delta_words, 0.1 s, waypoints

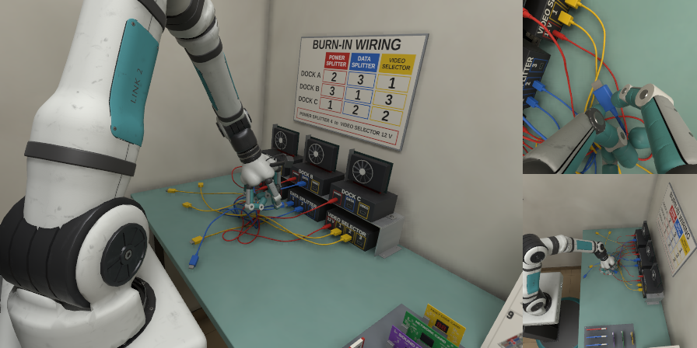R 58 373 741, 47 88 6, -88 47 -12, 39, tips 0 28 99, 13 -1 144, 16 22 108, -16 22 108, -14 -1 145. Base. Camera 1305, 2 36 93, 100 -6 0

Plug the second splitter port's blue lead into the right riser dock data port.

R right 40 down 4 away 29 ccw 20 tipright 1 close 1t500499500i481501488m500500500r500500500l518502489 B500500500
